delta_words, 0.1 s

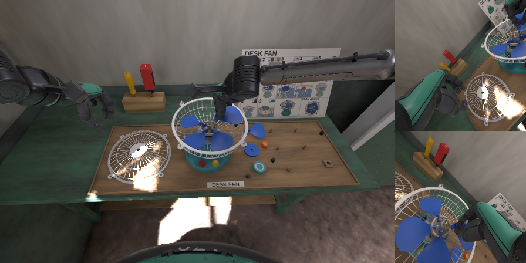R 70 380 388, 5 100 1, -17 0 99, 0, tips 14 39 124, 16 54 126, 6 45 64, -10 42 57, -22 42 52. L -253 335 322, 0 100 0, -22 0 -98, 23, tips 15 -28 124, 24 -66 125, 7 -65 126, -10 -40 66, -21 -39 60. Base. Head 0 49. Camera 1425, 0 77 64, 100 0 0

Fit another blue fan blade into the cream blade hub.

R down 9 tipaway 0t501506498i501494498m500500501r500500502l501500501 L right 1 close 1t500500500m500500500r500499500l500500499 B500500500 E500500
